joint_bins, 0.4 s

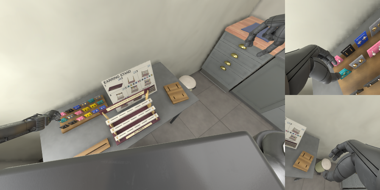R joints 75 105 -42 126 98 -80 25, 360 -399 1371, 0 0 -100, 100 0 0, 36, tips 13 15 104, 20 63 105, 5 63 105, -9 34 56, -18 32 50. L joints 57 68 -116 73 2 -16 116, 433 529 874, -1 0 -100, -92 -39 1, 19, tips 13 -23 105, 20 -55 105, 5 -55 106, -8 -34 56, -17 -33 50. Torso joints 922. Base. Camera 120 -9 1576, 51 -7 -86, -14 -99 0

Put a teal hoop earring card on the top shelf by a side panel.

128 128 128 128 128 128 128 114 128 128 128 128 128 128 128 128 128 128 128 128 128 128 128 123 126 132 124 124 130 131 60 128 128 128 128 128 128 128 128 128 128 128 128 128 128 128 128 128 128 128
